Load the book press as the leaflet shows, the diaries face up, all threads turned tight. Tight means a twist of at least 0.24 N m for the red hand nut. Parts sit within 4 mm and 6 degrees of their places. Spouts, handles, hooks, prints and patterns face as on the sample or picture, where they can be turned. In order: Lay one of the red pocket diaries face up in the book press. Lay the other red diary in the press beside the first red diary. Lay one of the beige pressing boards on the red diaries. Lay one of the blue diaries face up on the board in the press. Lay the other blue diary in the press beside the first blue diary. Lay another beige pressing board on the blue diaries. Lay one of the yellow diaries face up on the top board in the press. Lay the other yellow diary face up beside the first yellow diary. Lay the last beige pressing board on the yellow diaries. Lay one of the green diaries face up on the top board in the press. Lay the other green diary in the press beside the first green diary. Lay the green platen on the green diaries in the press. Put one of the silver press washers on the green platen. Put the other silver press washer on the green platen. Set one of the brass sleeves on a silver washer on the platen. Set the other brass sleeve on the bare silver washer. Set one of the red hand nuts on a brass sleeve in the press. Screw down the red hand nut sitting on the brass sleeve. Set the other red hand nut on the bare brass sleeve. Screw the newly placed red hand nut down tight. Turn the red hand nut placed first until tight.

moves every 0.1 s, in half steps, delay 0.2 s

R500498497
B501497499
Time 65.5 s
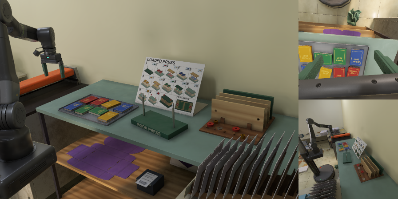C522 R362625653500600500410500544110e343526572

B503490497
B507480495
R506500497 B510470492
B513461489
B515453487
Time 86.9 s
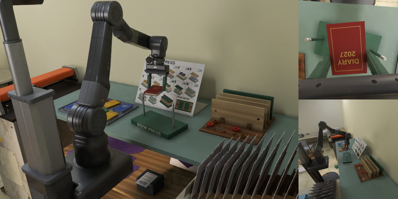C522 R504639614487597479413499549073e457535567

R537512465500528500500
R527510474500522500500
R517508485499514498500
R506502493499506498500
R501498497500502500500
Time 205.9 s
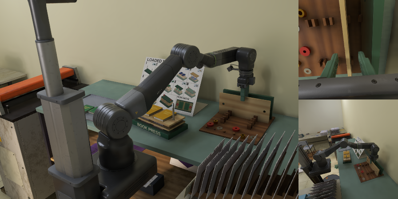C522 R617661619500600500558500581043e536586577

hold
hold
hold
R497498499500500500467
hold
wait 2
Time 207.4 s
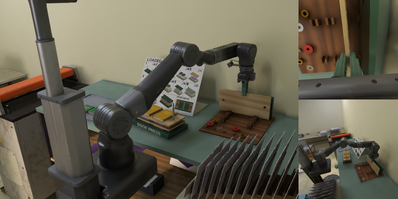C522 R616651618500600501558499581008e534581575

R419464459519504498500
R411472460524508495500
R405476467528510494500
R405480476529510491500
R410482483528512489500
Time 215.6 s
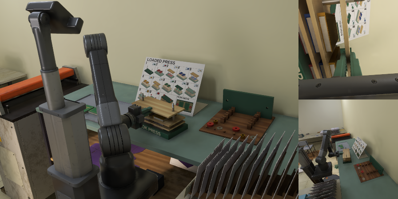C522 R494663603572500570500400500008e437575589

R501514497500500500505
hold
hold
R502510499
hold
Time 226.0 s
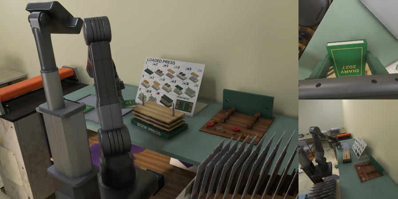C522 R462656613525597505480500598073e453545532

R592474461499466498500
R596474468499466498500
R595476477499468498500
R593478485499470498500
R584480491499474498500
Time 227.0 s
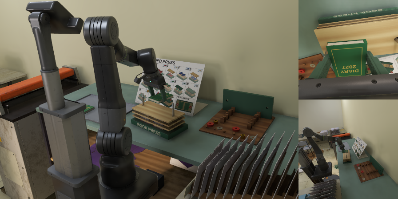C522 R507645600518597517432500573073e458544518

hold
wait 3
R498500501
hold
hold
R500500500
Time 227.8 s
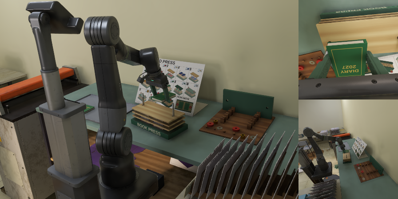C522 R508644600519597517430501572073e458544519

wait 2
R500508500
R500522500
R502540499
R502554499
R502556499
R500550500
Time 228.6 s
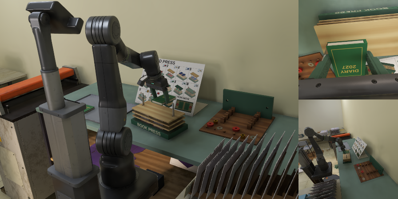C522 R509651600519597517430501572073e460544524

R499540498
R499530498
R502524499
R500520500500500500510
R499512498
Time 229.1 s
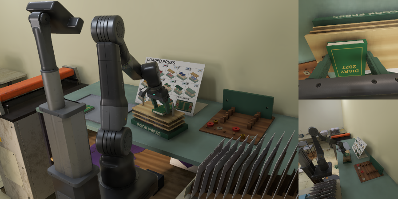C522 R509663600519597517430501572073e462545531

hold
hold
hold
hold
hold
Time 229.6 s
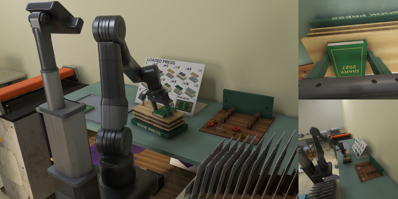C522 R509665600519597517431500572083e463545533

hold
R496486495
R491470491
R484448485
R472434482
R446440499500498500500
R423458520500498500507
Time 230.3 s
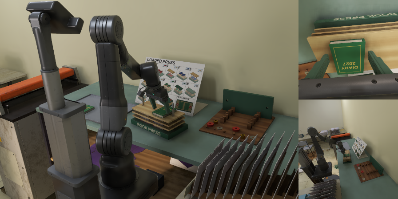C522 R506657598519597517430501572083e459544522

R411486542500496500500
R408510554
R408522559499496503500
R408522559501496502500
R406522558501496502500
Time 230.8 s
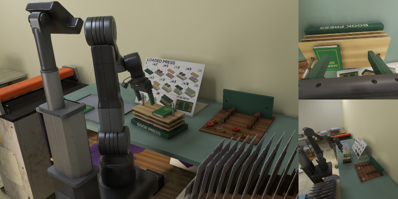C522 R486651605519597518429501570088e458544520

R406522558501496502500
R408522559501496502500
R408522559501496502500
R406524559501496502500
R406524559501496502500
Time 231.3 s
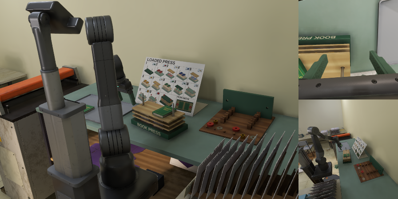C522 R461656621518597518426501568090e453546536

R408522559501494502500
R408520559
R407522557500496500500
R409522556500496500500
R409520556501496502500
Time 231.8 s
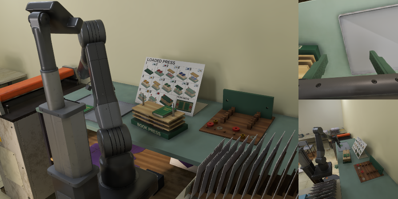C522 R432663639517597519424501565090e438554557

R409520556501496502500
R409520556501496502500
R411520555501496502500
R409518556503494501500
R412520557
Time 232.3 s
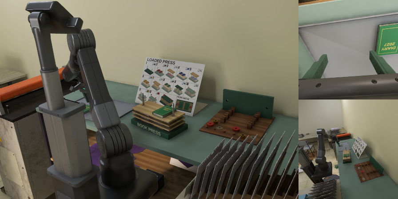C522 R407669655516597519421501562090e423566571

R426530550500496500500
R444540542
R472538529501498502500
R493532514
R504516503
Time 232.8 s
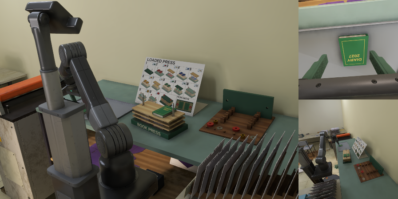C522 R387678669516597520419501559090e411580582

R502504499
hold
R502498499
hold
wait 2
R503496496
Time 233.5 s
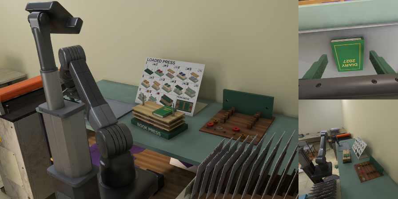C522 R387681670515597520419500559090e411581583

hold
hold
hold
R504512503
R507526506
R508532507
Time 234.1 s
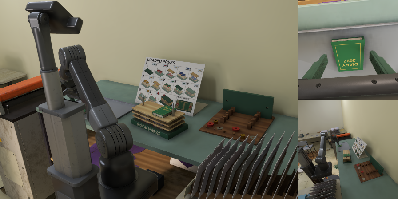C522 R387682670515597520419500559090e411582584

R505528506
R504516503
R502504499
hold
R501498497500500500460
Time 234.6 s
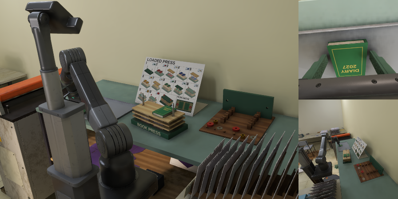C522 R388688672515597520419500559090e410585586

R501498497500500500460
R501498497500500500460
R501498497500500500460
R499498498500500500490
R499498498500500500490
R502498499500500500490
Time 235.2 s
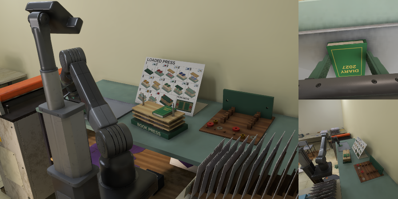C522 R388688672515597520419501559073e410585586

hold
hold
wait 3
R501486497
R503468496
R510444493
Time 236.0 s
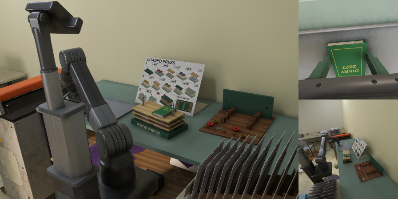C522 R388688672515597520419501559073e410584586

R521426488
R547426473500502500500
R571432462500504500500
R583436456500504500500
R583440456500504500500
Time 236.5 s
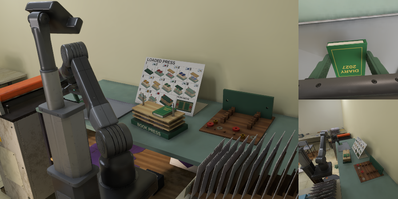C522 R396672668515597520420500560073e419572578

R585444456499506498500
R586446453
R586448453500504500500
R588450452500504500500
R588452452499506498500
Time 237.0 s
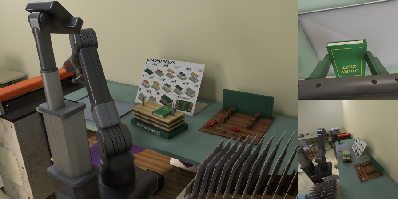C522 R419656656516597519422500563073e434557563

R590454451
R592458452500504500500
R594462451500506500500
R593468450
R593472450499504498500
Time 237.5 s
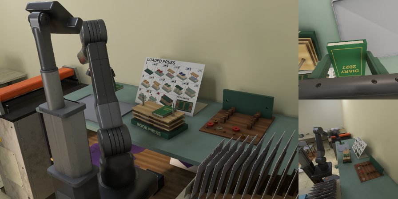C522 R444644643517597519425500566073e447549547

R597478448499506498500
R599486447499506498500
R597496448500504500500
R595506449500504500500
R587516455499504498500
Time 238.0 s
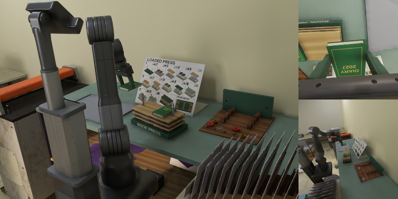C522 R468638630518597518428501569073e454546535

R574522461499504498500
R555522472
R535516481499502498500
R515508491
R504502498
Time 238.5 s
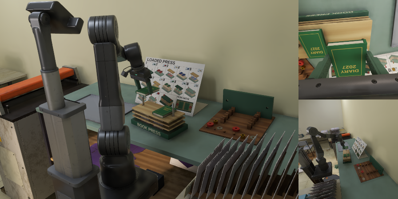C522 R489643619518597517430500571073e458545529

hold
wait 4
R499500498
hold
hold
hold
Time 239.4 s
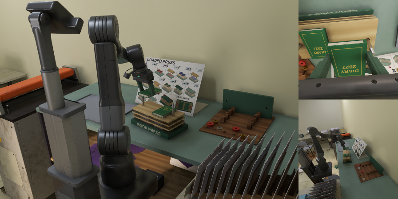C522 R491644618519597516430501572073e458545530

R500508500
R500522500
R499540498
R499554498
R499556498501502502500
R499550498
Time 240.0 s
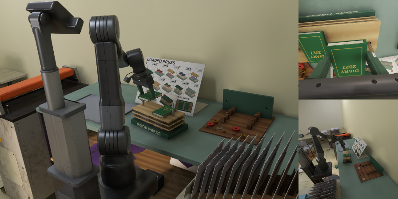C522 R491653618519597516430501572073e459545534

R501540497
R501530497
R499524498
R500520500500500500510
R502512499
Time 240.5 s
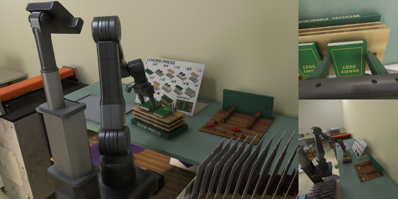C522 R491664618518597516431501572073e459547542

hold
hold
hold
R499498498
hold
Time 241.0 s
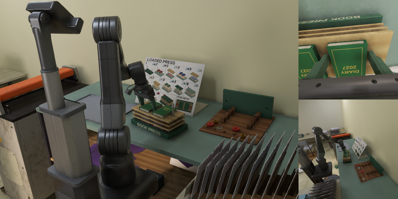C522 R491665618518597516431501572083e460547543

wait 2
R496488495
R491472491
R486450484
R487434482502502499500
R514430487503512501500
R546436494505522502506
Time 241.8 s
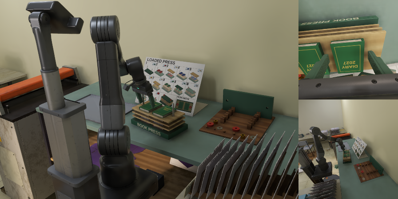C522 R488655615519597517431501573083e458545533

R574460507506530504500
R594482516508534503500
R601494521508536503500
R600494519508536503500
R602494519508536503500
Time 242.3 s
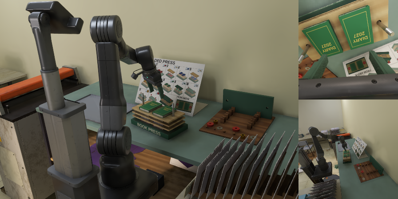C522 R509645618520596517455493589089e462545534

R602494519508536503500
R600494519508536503500
R600494519507536501500
R600492519509534500500
R599492518510534502500
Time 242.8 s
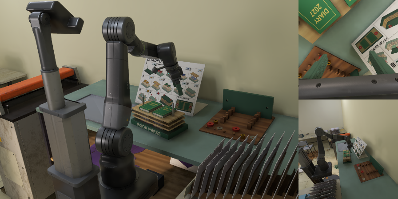C522 R534644623522596517484486598089e470548544

R599492518508536503500
R599494518508536503500
R597494518510536502500
R597492518510536502500
R597492518508534503500
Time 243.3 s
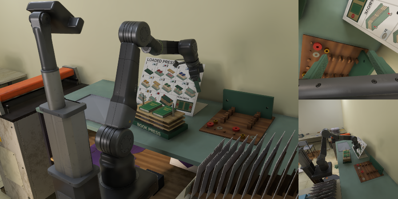C522 R562643628525595516518479596089e484555556

R597492518508534503500
R589494516507532501500
R577494513507528501500
R555494509504520500500
R536496505504512498500
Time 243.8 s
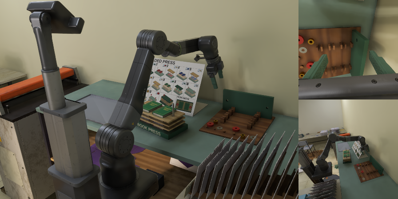C522 R590641634527595515551473582089e503569568

R514496502502506499500
hold
hold
hold
hold
hold
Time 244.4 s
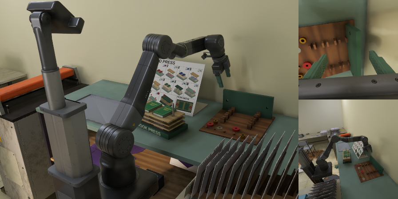C522 R595641635528595514555472578089e506572570

hold
R497498499
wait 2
R497494499
R497482499e500482500
R497466499e500464500
R497452499e500456500
R497446499e500458500
R499446498e500458500
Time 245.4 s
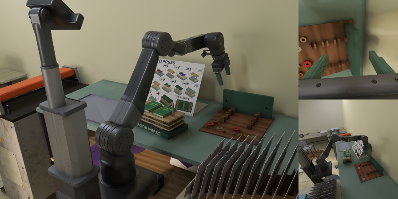C522 R595635635528595514555472578089e506565570

R499454498e500460500
R499458498e501460502
R497458499e501460502
R497464499e501460502
R497480499e501470502
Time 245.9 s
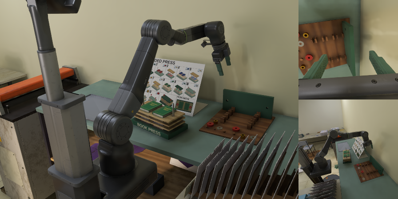C522 R595623635528595514555472578089e506556570

hold
hold
hold
hold
hold
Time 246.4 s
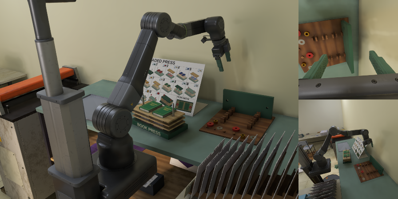C522 R595619635528595514555472578089e506549570

R506506495501500502500
R515518491500500504500
R529538486497500508500
R540554481494498511500
R552566478493498514500
R558572473494498516500
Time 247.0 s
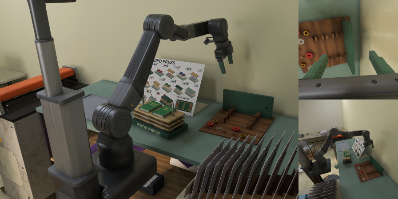C522 R598623633525596513556475579089e510553571

R560576472495498518500
R558574473494498516500
R546566481494500511500
R533558487497500508500
R518556491498500505500
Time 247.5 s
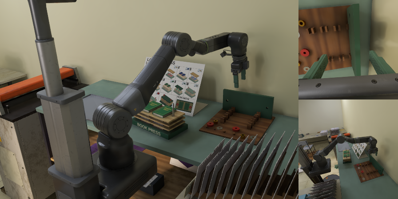C522 R616645626508599507558489581089e532579577

R511554495499500503500
R504544500
R500532500
R498516501
hold
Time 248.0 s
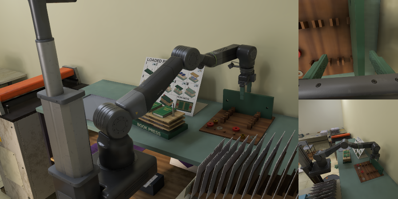C522 R621660625504600506558493581089e536589578

hold
R496498500500500500460
R496498500500500500460
R497498499500500500460
hold
R496498497500500500460
R496498497500500500460
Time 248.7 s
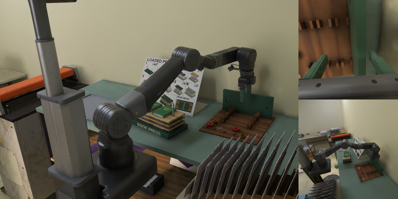C522 R621661625504600506558493581071e537590578

R496498497500500500460
R496498497500500500460
R496498497500500500460
R496498497500500500464
hold
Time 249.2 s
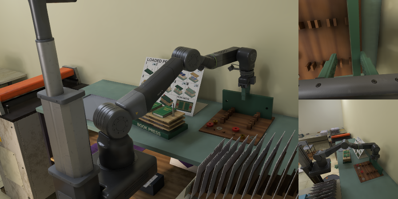C522 R621661625504600506558492581036e537590578

hold
hold
R497498499
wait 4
R496484497
R494468496
